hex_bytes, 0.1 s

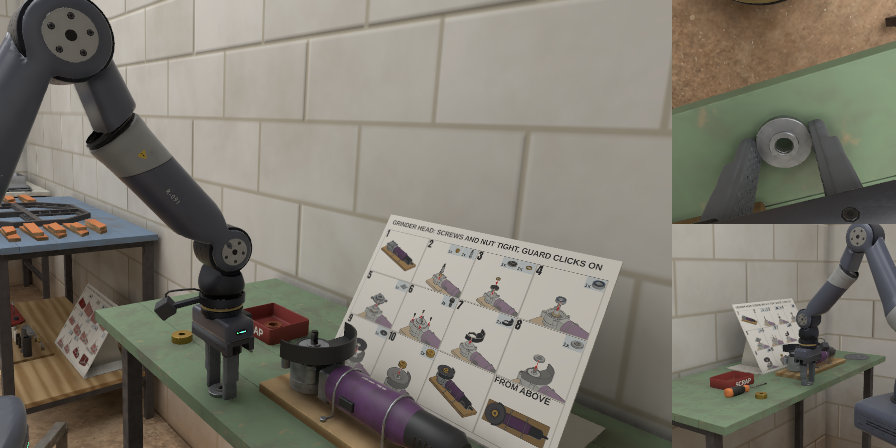R -158 398 747, 1 100 0, -67 0 74, 39. Camera 411, 1 17 98, 100 -6 0

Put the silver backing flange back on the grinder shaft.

7F87F5759800800800BB6
